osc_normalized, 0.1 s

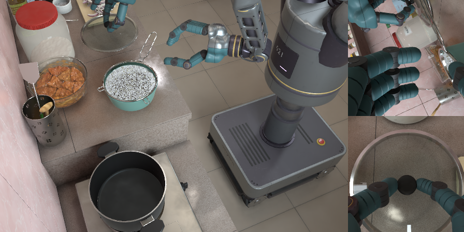R 774 -483 948, 49 1 -87, 2 -100 0, 31, tips 0 -29 232, 37 125 232, 0 30 234, -37 125 232. L 591 -192 1035, 77 -63 -9, 24 42 -88, 57, tips 0 97 232, 37 12 215, 0 11 215, -37 11 215. Camera 1001 792 1958, -24 -54 -80, -92 39 1

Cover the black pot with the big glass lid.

[0.007, 0.030, 0.068, 0.000, 0.000, 0.000, 0.84, 0.000, 0.000, 0.000, 0.000, 0.000, 0.000, 0.000, 0.000, 0.000, 0.000, 0.000, 0.000, 0.000, 0.000, 0.000, 0.000, 0.000, 0.000, 0.44, 0.000, 0.000, 0.000, 0.000, 0.000, 0.000, 0.000, 0.000, 0.000, 0.000, 0.000, 0.000]
